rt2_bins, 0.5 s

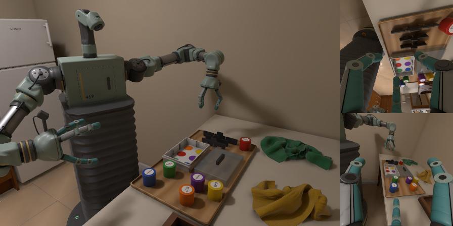R 471 -123 1066, -14 99 -7, 96 11 -27, 142, tips 0 -82 147, 71 41 147, -71 41 147. L 302 490 1000, 8 -24 -97, 72 69 -11, 77, tips 0 53 147, 38 -22 147, -38 -22 147. Base. Camera 1115 -216 1384, -80 48 -37, 52 86 -1

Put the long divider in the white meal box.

0 128 128 128 128 128 128 0 128 128 128 128 128 128 128 128 128 163 161 64 177 94 154 191 128 115 128 115 136 128 141 135 128 128 128 128
